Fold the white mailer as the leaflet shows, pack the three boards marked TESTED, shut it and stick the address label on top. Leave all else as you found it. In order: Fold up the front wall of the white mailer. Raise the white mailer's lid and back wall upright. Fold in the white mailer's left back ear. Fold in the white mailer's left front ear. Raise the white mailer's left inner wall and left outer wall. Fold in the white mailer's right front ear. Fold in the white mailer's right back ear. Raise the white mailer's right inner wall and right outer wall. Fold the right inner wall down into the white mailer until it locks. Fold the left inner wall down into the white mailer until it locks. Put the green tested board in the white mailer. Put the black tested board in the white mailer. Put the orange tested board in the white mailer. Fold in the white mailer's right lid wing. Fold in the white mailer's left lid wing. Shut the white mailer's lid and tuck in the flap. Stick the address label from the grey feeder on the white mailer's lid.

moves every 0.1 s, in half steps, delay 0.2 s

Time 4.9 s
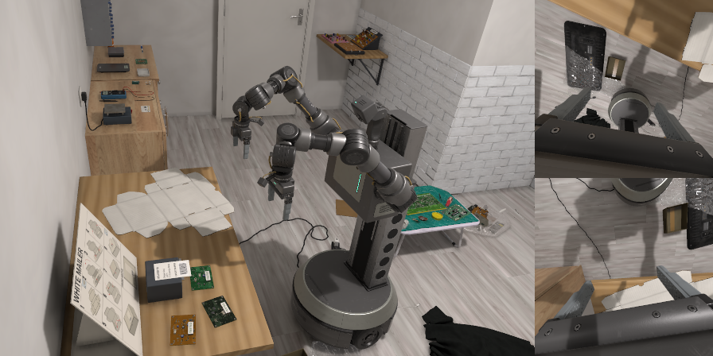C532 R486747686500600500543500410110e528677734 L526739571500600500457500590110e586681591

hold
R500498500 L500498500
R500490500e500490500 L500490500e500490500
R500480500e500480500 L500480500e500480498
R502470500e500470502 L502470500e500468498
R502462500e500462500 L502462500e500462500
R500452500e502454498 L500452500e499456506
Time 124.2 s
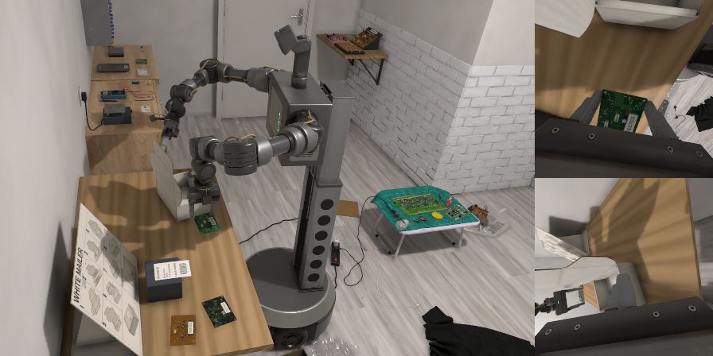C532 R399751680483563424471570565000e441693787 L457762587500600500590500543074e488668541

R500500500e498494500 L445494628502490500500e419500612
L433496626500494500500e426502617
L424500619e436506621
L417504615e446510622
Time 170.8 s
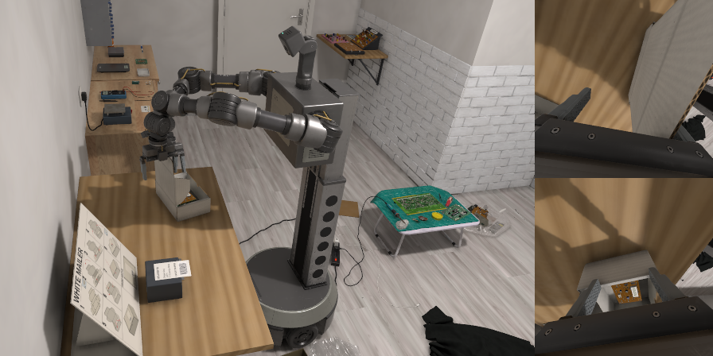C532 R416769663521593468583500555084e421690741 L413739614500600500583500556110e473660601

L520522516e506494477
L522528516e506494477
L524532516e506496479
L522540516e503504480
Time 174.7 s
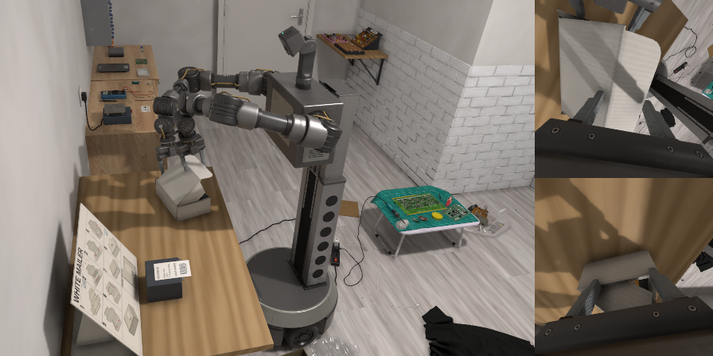C532 R416769663521593469583500555084e421689741 L441746645517598511581480555068e474658597

L492516497484500524500
L492520497478500531500
L492520497478500531500e501484518
L491520496478500531500e500486524
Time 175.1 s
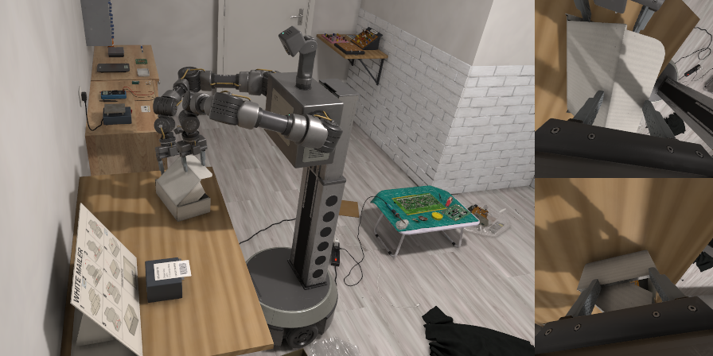C532 R416769663521593469583500555084e421689740 L441747644506600504583493556068e474658597

L489520494480500531500e499490530
L485522491483500525500
L480524488486500520500
L476526486490500512500
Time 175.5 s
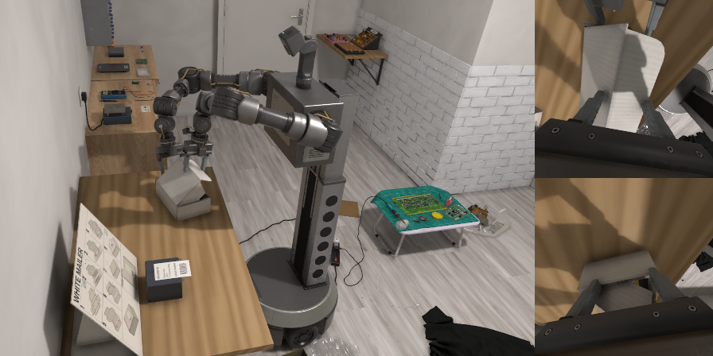C532 R416769663521593469583500555084e421689740 L440750644483598489581520555068e474655601

L475528483
L475526483501500496500
L476526486505500493500
L480526488505500493500
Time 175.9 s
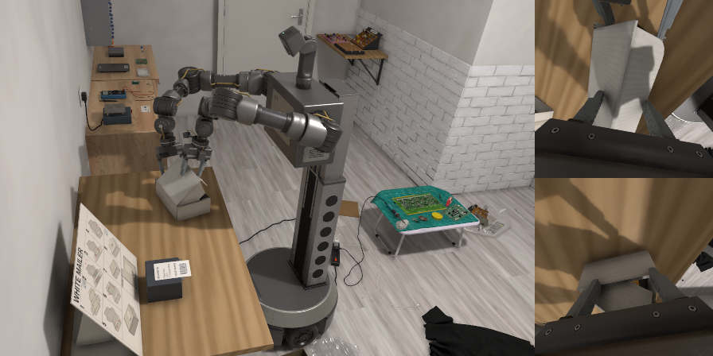C532 R416769663521593468583500555084e421690740 L437755642476596484580528553068e473657605

L485528491
L492530497500500500497
L500534502498500502500
L505536505503500494500
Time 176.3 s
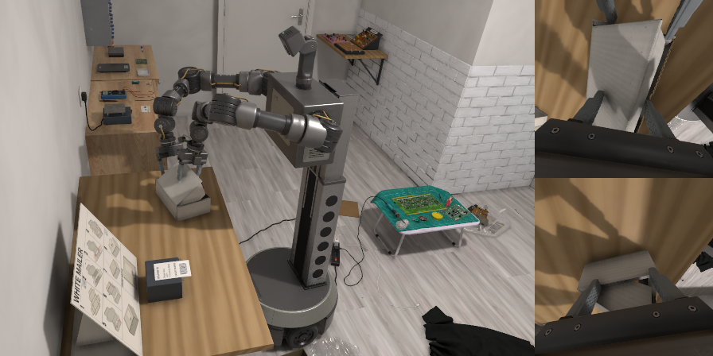C532 R416769663521593469583500555084e421689740 L434759640480597487581524554069e472661602

L509538508511500484500
L514532511519500475500
L520526514519500473500
L518524513514500476500
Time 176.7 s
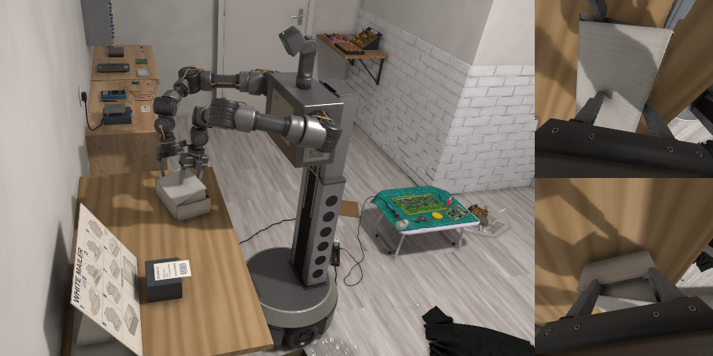C532 R416769663521593469583500555084e421690740 L436765641484598489582519555066e471665602

L510524510511500484503
L505524507508500489500
L503524505505500493500
L502518502503500494500
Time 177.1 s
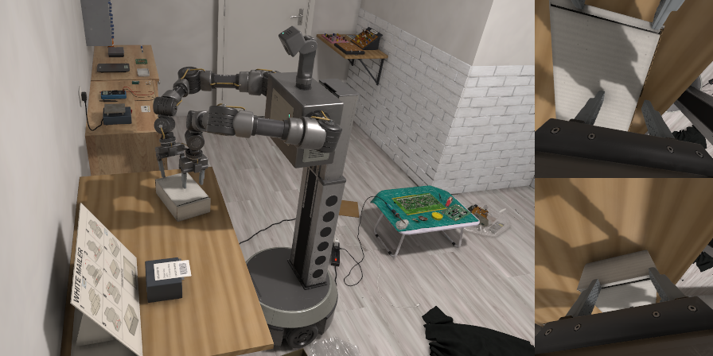C532 R416769663521593468583500555084e421689740 L439769643497600498583503556066e471670600

hold
hold
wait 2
R500522502 L501476492505502497500e506474487
R500514502 L504440478504506501495
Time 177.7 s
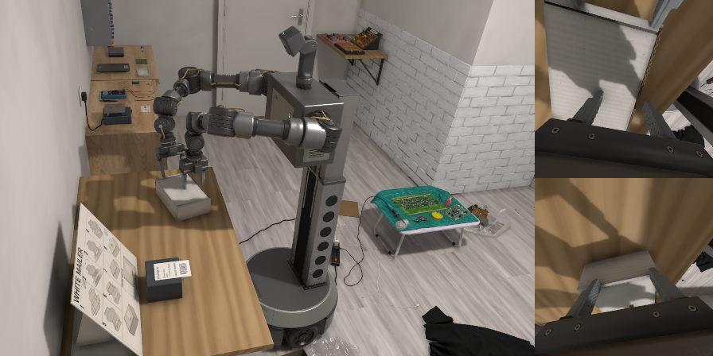C532 R416769663521593469583500555084e421689740 L440769643497600498583503556069e471671599

R500504502 L504440442504510513500
R500494500 L512470411504516525491
R500486500 L516494389505518531500
R500478498e500476500 L518500387504518533488e560492366
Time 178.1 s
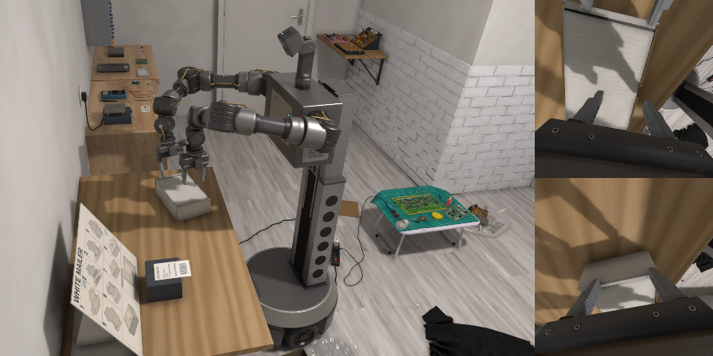C532 R416768663520593469583500555084e421689741 L440761639494600500585505553069e474664592

R500476500e502476500 L518500387502518535500
R500476500500500502492 L517500391502520535496
R499478496 L517500393502520533500
R497480493501500504489 L518500389502518533496
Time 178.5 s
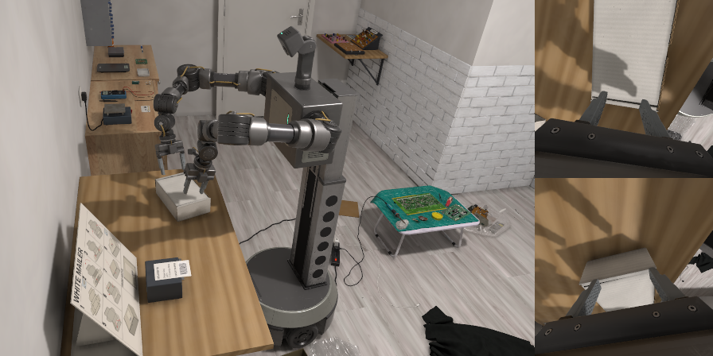C532 R415764663520593470584500555084e421685741 L444760613468595505587527540054e490663559

R496480489501500504500 L517498391502518535500e634548375
R496480489499500504490 L519500392502520535497e652558385
R496480487499500506500 L519498394502520535500e666562401
R496482487499500506490 L519498394504520535497e668564422
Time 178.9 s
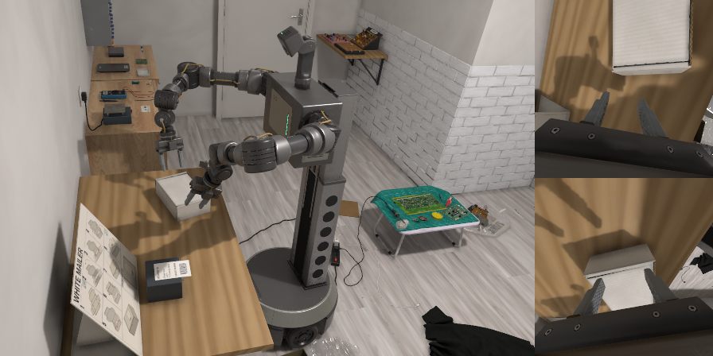C532 R415760662517594470584502555069e421683740 L447760594450586512584545531050e508669538

R494484487501500506500 L519496394504518535500e658556445
R492484486501500506491 L520496390502518535496
R493484484499500508500 L520496390502520535500
R494484487499500508490 L519496392502520535497
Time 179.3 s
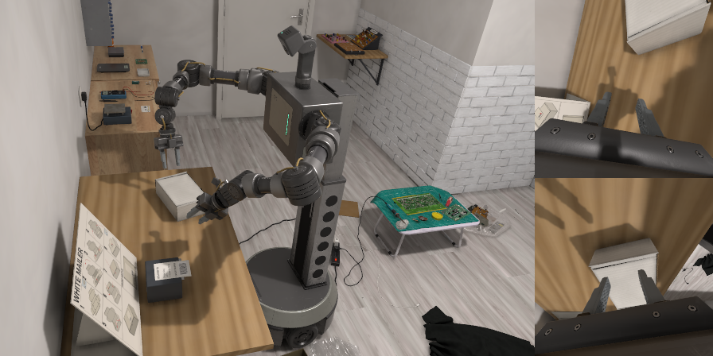C532 R414756659514594470583505555049e421680738 L451759573433572521575563521044e541681522

R494484487499500506500 L519494392502520537500
R494484487501500506490 L520494396502520535496
R493484484501500506500 L521496392502518535500
R493484484499500506490 L521494394504518535497
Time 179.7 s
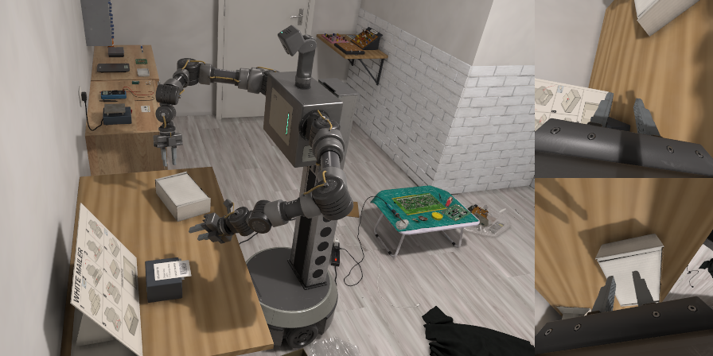C532 R413753656509595469583510555030e421677736 L455758550422553532559579513037e563688520

R492484486499500506500 L523494394504518535500
R494484487499500508490 L522494400502518533496
R496484489 L520494410501516531500
R496488489501500504500 L517496426502516525500
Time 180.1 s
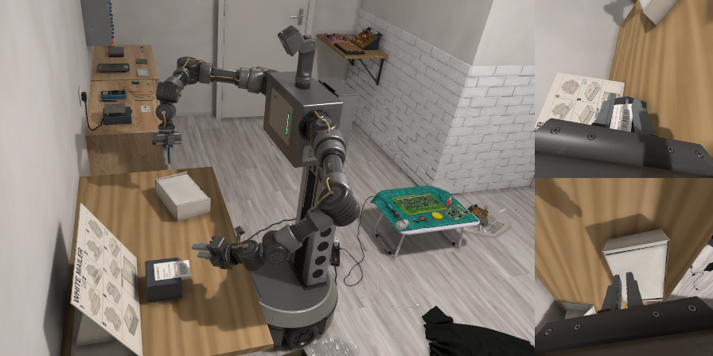C532 R411749653505595469583513555010e421675733 L459757528416533543540591508030e566694520

R495488491501500504500 L513496437502514523500
L509500459503508515500e461582524
R498496498 L505504483e479544513
Le495512503
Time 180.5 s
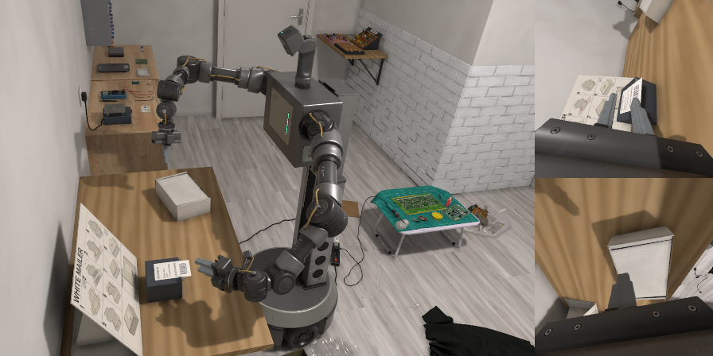C532 R410747651501595470582516555000e421673731 L463755511417517553523597505026e559709523

L497496504
hold
hold
R500502500 L500500500
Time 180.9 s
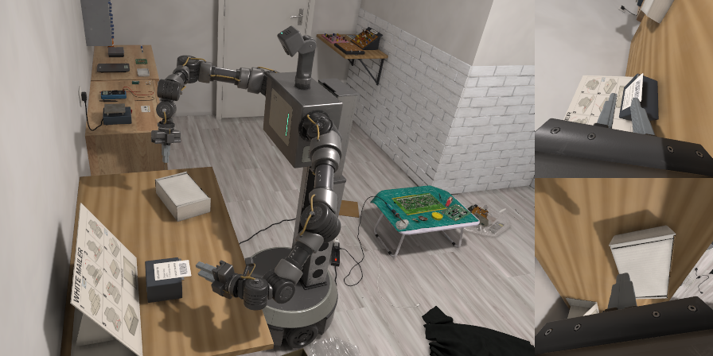C532 R410746650501595469582517555000e421673731 L464756509417514554520598505026e557715525

R500502502 L502498502
L504496503
hold
L502498500
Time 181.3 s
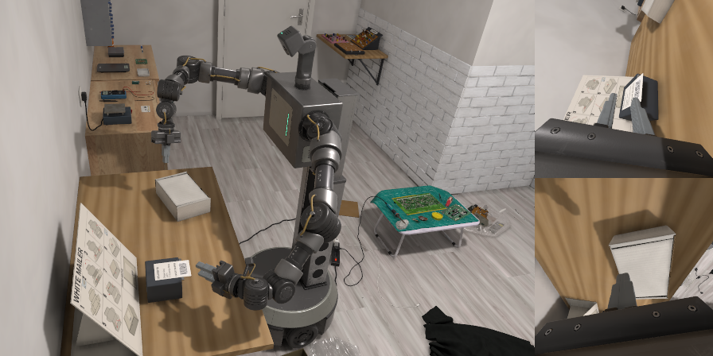C532 R410746650501595470582517555000e421673731 L464756509417514554520598506026e557714525

hold
hold
L491528505
L484556509
L474562518
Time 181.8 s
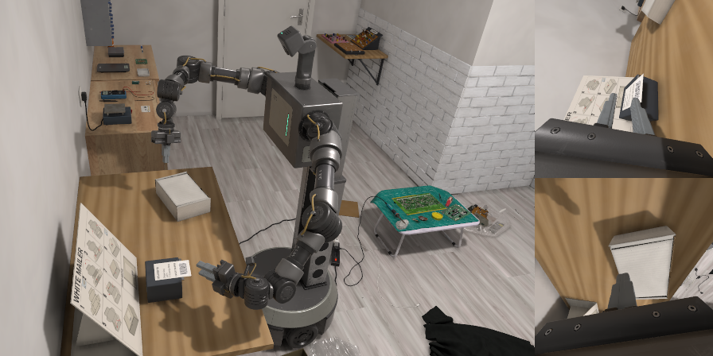C532 R410746650501595469582517555000e421673731 L464755509417514554520598506026e557714524

L468542519
L464522522
L466510522
L479504515
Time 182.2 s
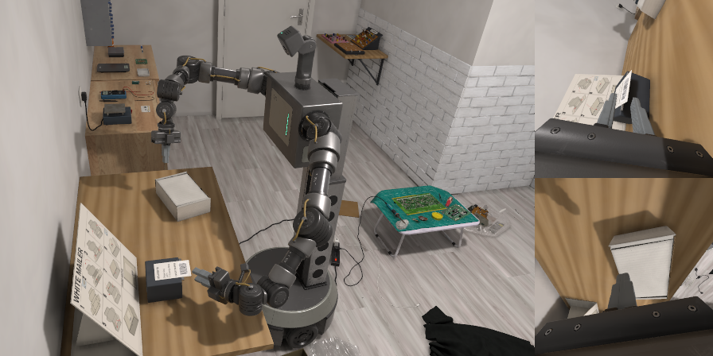C532 R410746650501595470582517555000e421673731 L460765512417514554520598506026e551723529

hold
hold
L502500498500500500495
L500498500
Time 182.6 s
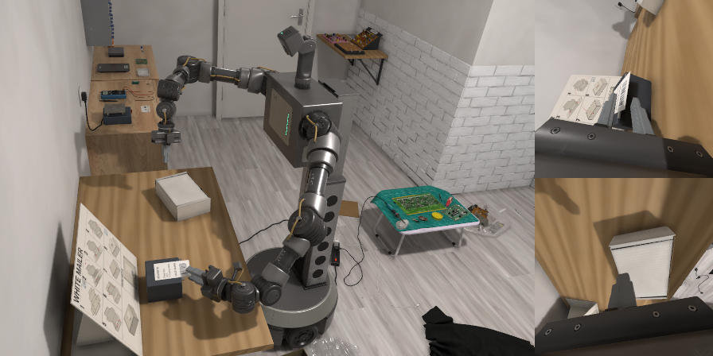C532 R410746651501595469582517555000e421673731 L455767515417514554520598506026e548724530

hold
L500498502500500500495
hold
L500500500500500500495
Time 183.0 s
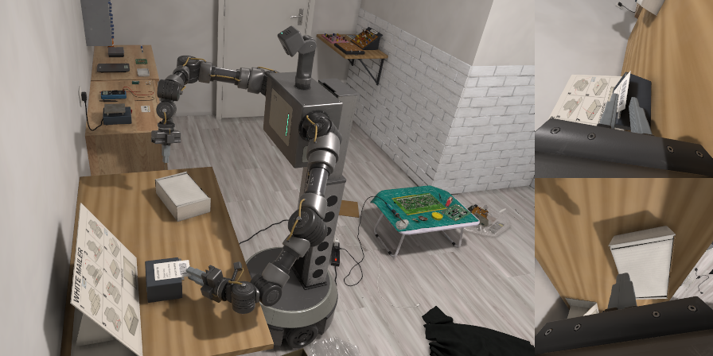C532 R410746650501595469582517555000e421673731 L455767515417514554520598506021e548724530

hold
L500500500500500500497
hold
L502500500500500500497
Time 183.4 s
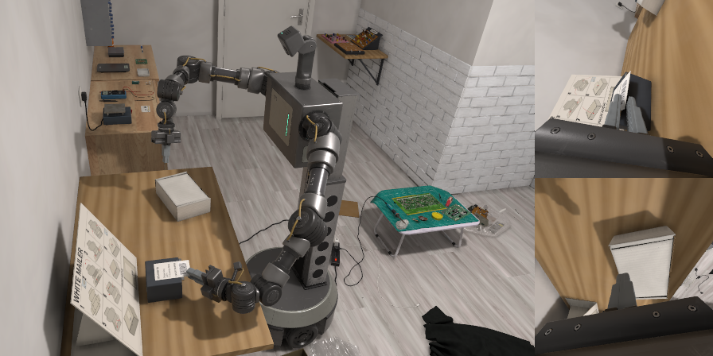C532 R410746650501595469582517555000e421673731 L455767515417514554520598506011e548723530

hold
hold
L502506500500500498497
hold
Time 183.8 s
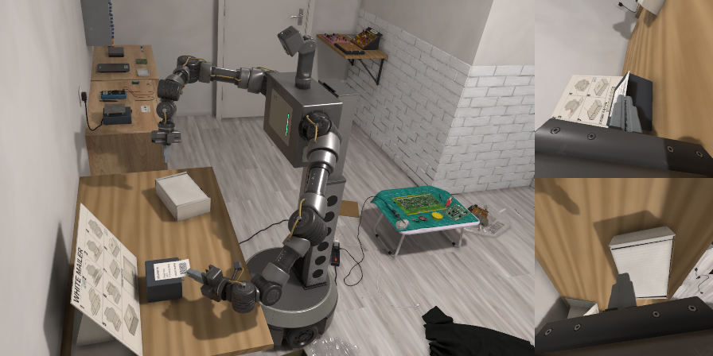C532 R410746651501595469582517555000e421673731 L455766515417513554519598506001e548723530

L502506500
L502492500
L502474500
L502450500
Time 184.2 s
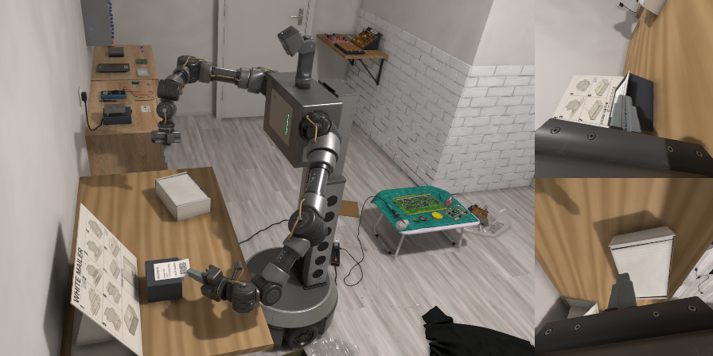C532 R410746651501595469582517555000e421673731 L455766515417512554518598506000e548724530

L502436500
L502428500
L500432500
L500454500
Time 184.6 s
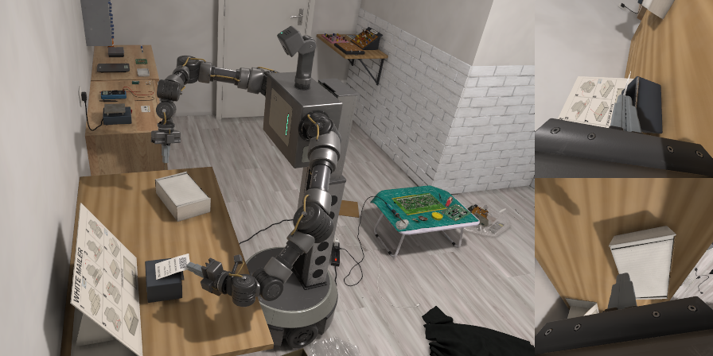C532 R410746650501595469582517555000e421673731 L455758515417514554520598506000e552714525

hold
hold
hold
L489492551500496500500e510462492
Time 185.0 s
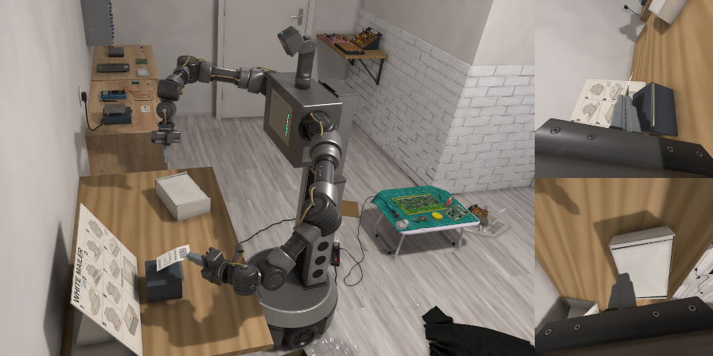C532 R410746651501595469582517555000e421673731 L455748515417514554520598506000e555706522

L482486604500492500500
L480480635500490500500
L482484635498492500500
L481484633498492500500
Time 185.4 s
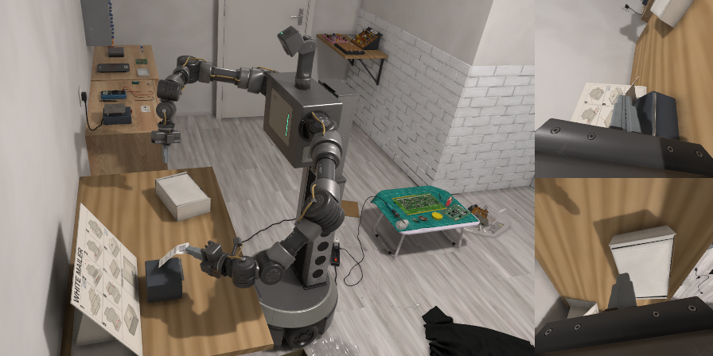C532 R410746650501595470582517555000e421673731 L453747524416513552520598507000e557699521

L479486628500492500500
L479484630500492500500
L479484632500492500500
R500500502 L479482632500490500500
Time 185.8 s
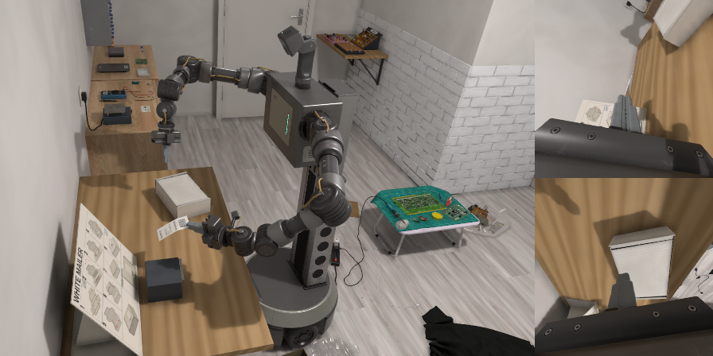C532 R410746650501595470582517555000e421673731 L449744551412514546519598507000e560694520

L479484632500490500500
L479484628500492500500e424526515
L479486628500492500500e411534523
L479488628500490500500e403550534
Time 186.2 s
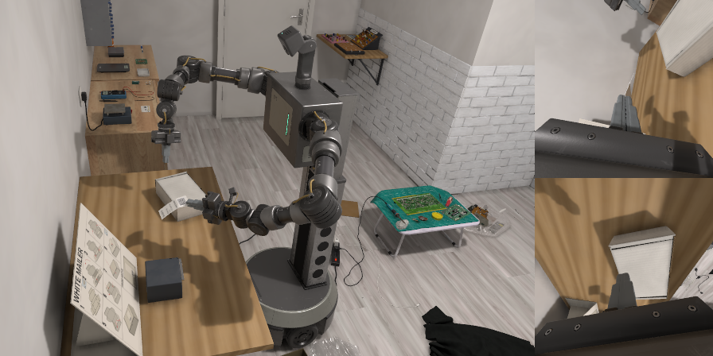C532 R410746651501595469582517555000e421673731 L444740578409514540519598508000e552698521

L482496625500490500500e401566545
L487506622500492500500e402580560
L490516616500492500500e410594573
L493524610502492500500e423610588
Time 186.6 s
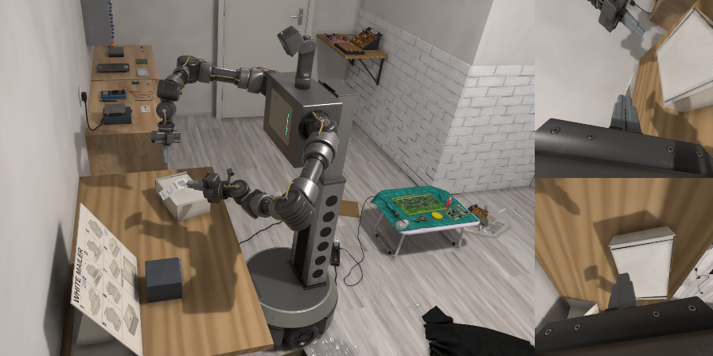C532 R410747651501595470582517555000e421673731 L440738604407514534518598509000e533707528

L493530606502492500500e437618601
L494534603500492500500e452618611
L493538594500492500500e468608612
L496550568e489582587
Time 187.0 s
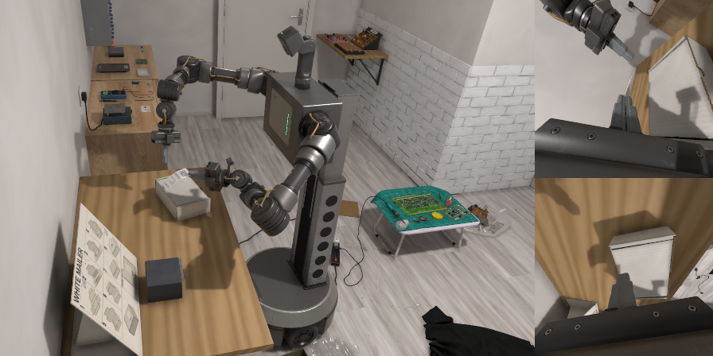C532 R410747651501595470582517555000e421673731 L439743627406514530518598511000e517728544

L497556538500496502500e503552553
L500540514
L501516504
hold
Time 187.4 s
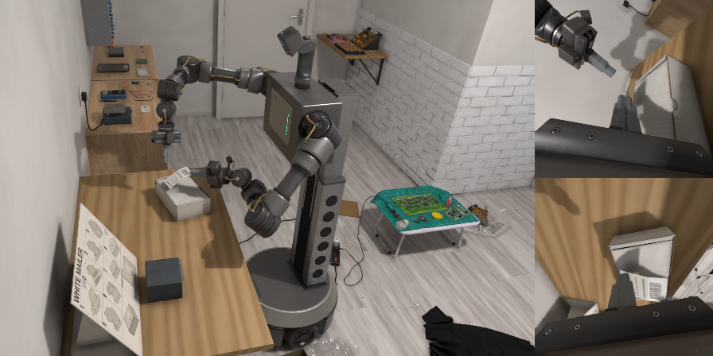C532 R410746651501595469582517555000e421673731 L437752642404514526517598512000e513745562

hold
hold
hold
hold
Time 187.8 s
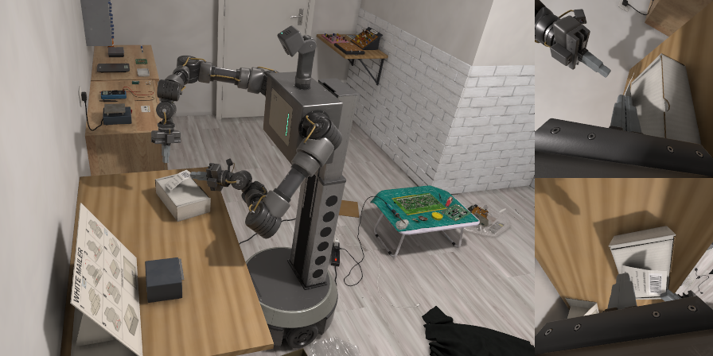C532 R410746651501595469582517555000e421673731 L438754643404513525517598512000e513746563

R502498500
L500498498
hold
hold
hold
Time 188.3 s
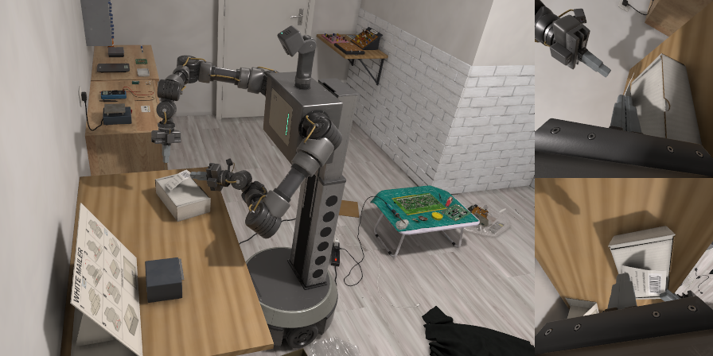C532 R410746651501595469582517555000e421673731 L438754642404514525517598512000e513746563

R505510472 L502514502
R511522447 L501528504
R517528430 L504534503500502500500
R515526429500502502500 L504532501
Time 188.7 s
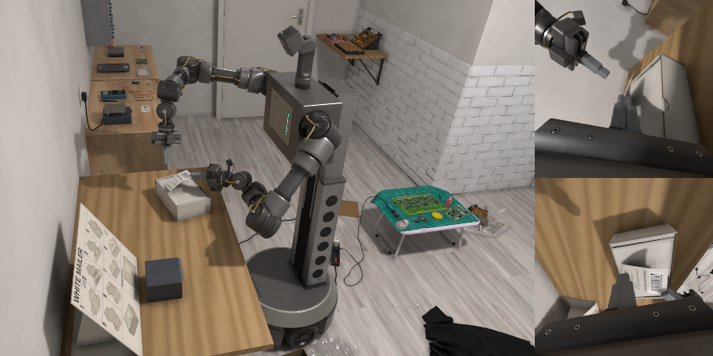C532 R411747648501595469582517555000e421673730 L438756643404514525517598512000e514746563

R514526433 L506532503
R515530440 L505530505
R509542461 L504518503
R503558484
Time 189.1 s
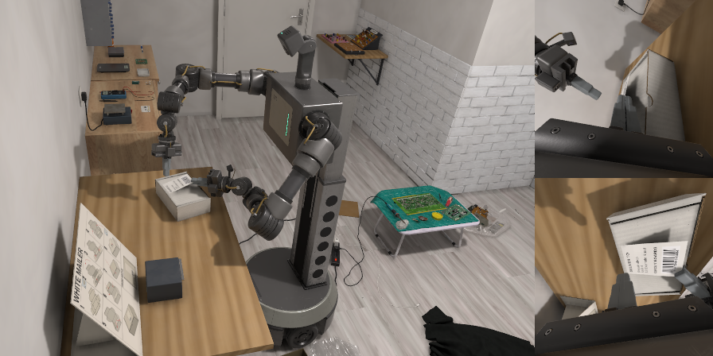C532 R414753633500595469582517554000e423677716 L438763643404513526517598512000e516748564

R498558500
R500546502e500524498 L500500502
R500532502
R502524500 L502500500500500500514
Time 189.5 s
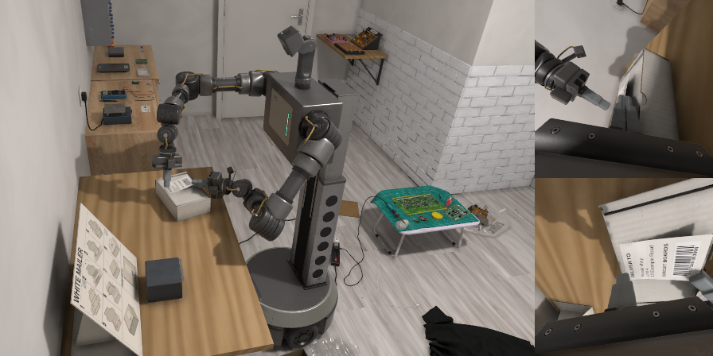C532 R414764630500595469582517554000e424684710 L439764643404514526517598512000e517750564

R502514500
hold
hold
hold
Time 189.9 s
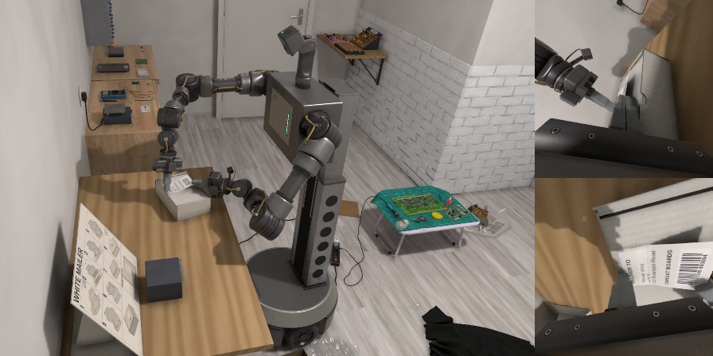C532 R415767630500595469582518554000e424686710 L439764643404514526517598512000e517749564

hold
L504500499
L521496494
L541494487500500498486e523510486
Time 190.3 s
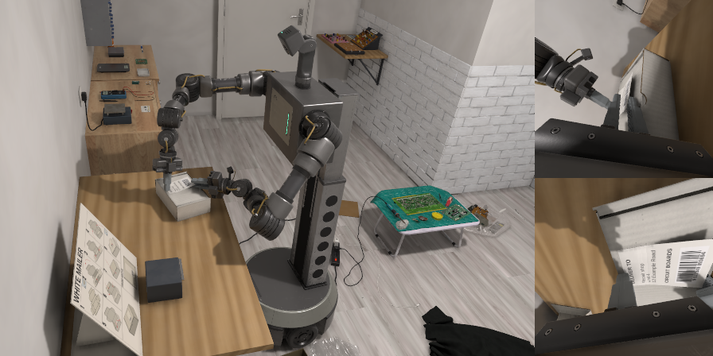C532 R415767630500595469582518554000e424686710 L439764643404513526517598511014e517749564

L545496474e529504477
L535504466500500500500e530498471
L515516472e522496478
L504526487e514500492
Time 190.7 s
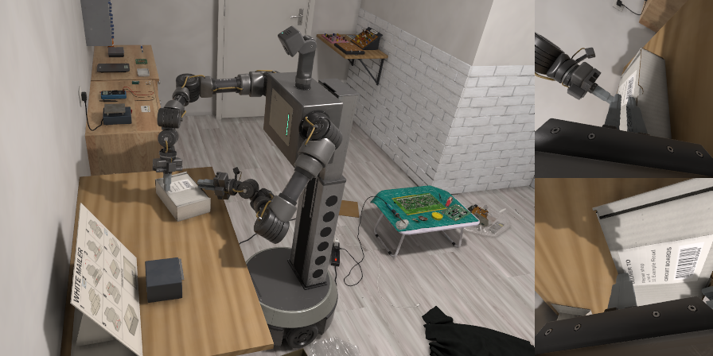C532 R415767630500595469582518554000e424687710 L446763640405514526518598511004e521750562

L499528496e506504501
R502506500 L498524500
R515508509 L498520500
R529508519
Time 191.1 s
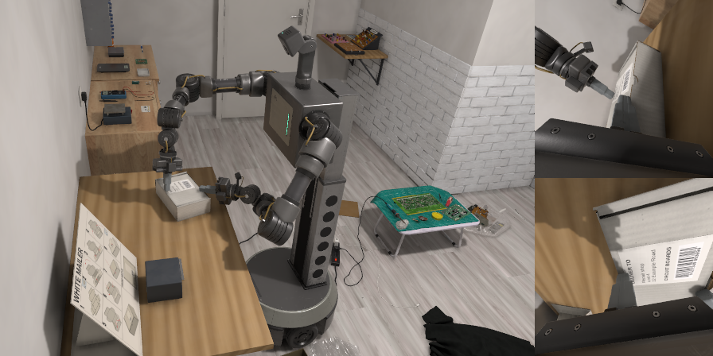C532 R415767630499595469582518554000e424686710 L447767637404513526516598512000e524750559

R540510527
R541510530
R541510530
R542510528
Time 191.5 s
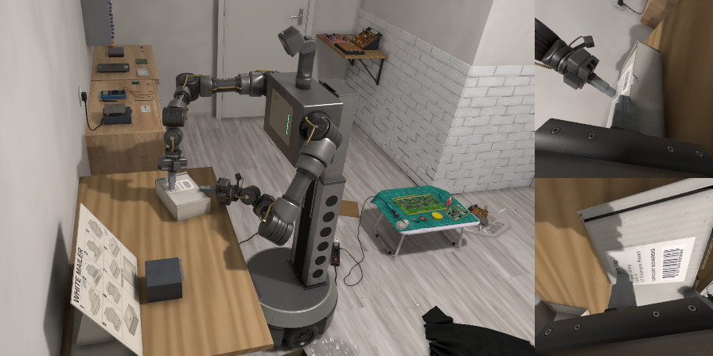C532 R420767633499595468582519554000e423687713 L448767637404512526515598512000e524751559

R544510528e496502522
R542510528e497500518
R541510530
R541510530
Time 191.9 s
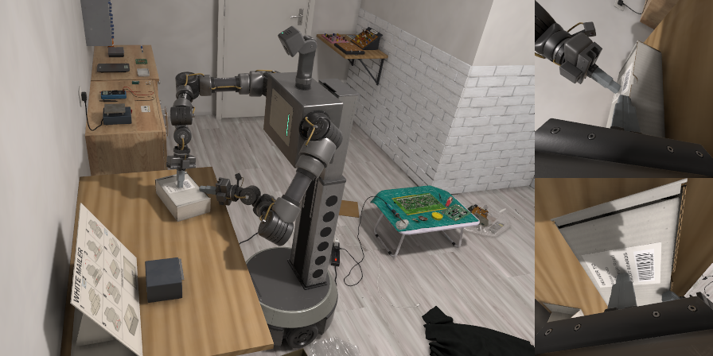C532 R428767638498595468582519554000e422688719 L448767637404512526515598512000e524751559

R541510530
R540510527
R527510519
hold
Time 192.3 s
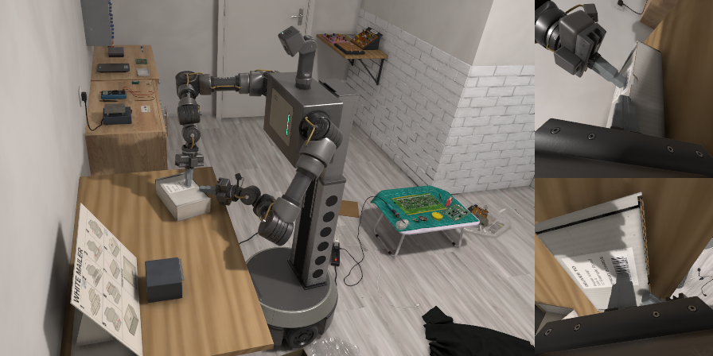C532 R435768643499595468582519554000e421688722 L448767637404512526515598512000e524751559

hold
hold
hold
R495466507501500496510 L498496498
R483426513501500496534 L498476498499500496515
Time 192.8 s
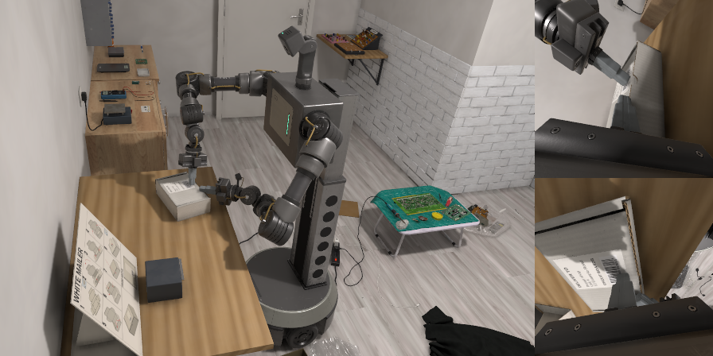C532 R438768645499595469582519554000e421689723 L448767637404512526515598512000e524750559

R457408527500500500500 L504458491
R440422540502500500540 L511452484500500498538
R426432550502500500540e502448559 L516454476e505478474
R420436551500500500540e504452560 L517458473500500500538e509478473
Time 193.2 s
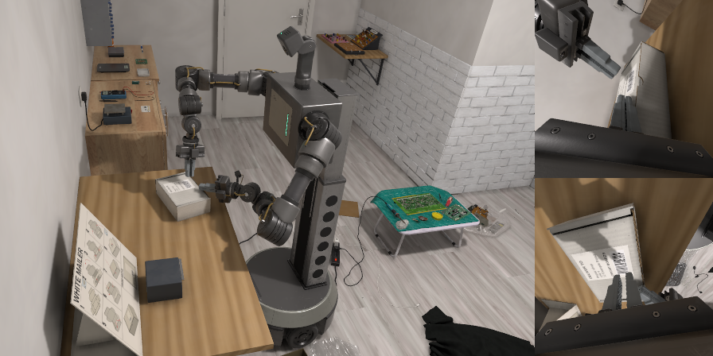C532 R434757648500595469582518554016e421681728 L448763636404513526517598511007e524749558

R420440551500500500540e507458554 L517462471e515480472
R425442546500500500531e506462546 L519464471e517480473
R454464528 L513478482
R482486511 L505492493
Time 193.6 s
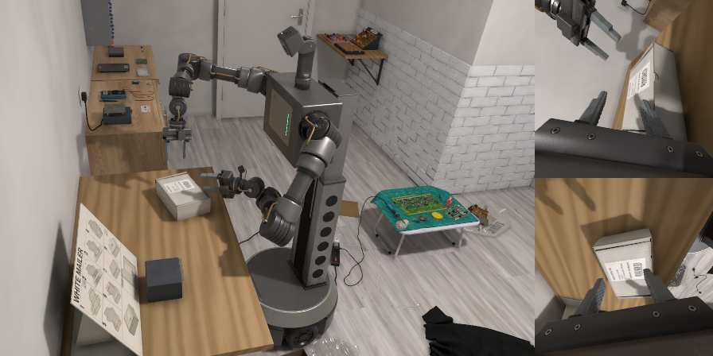C532 R418743658500595469582518554074e421671740 L451754631405514526517598511060e526745552

hold
hold
L500500500
hold
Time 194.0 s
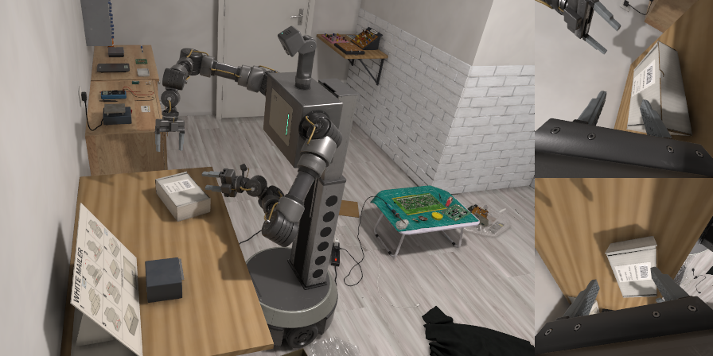C532 R412739662500595469582518554091e422668743 L453751629405514526517598511060e528743549

R502502500
hold
L500502502
hold
